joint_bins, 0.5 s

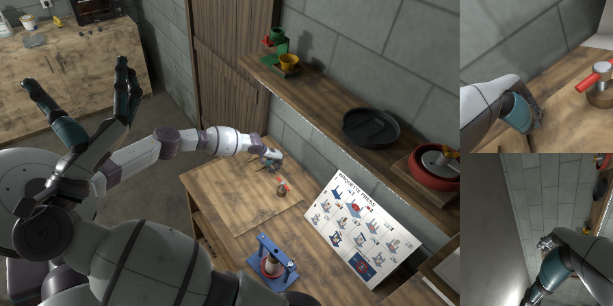R joints 124 31 -23 140 -128 83 6, 230 -14 1047, 1 80 60, 100 2 -5, 119, tips 21 -14 152, 30 130 154, 6 130 155. L joints 85 33 -93 45 82 -33 13, 955 342 30, 0 -4 -100, -100 8 0, 1, tips 22 -43 153, 24 -76 155, 9 -54 87. Torso joints 541. Base. Camera 249 -516 1331, 31 61 -73, 89 -46 -1

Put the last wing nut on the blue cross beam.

127 128 128 128 128 128 128 255 128 128 128 128 128 128 128 128 128 151 150 115 184 95 109 189 0 128 132 130 127 124 129 128 127 124 129 128 128 128
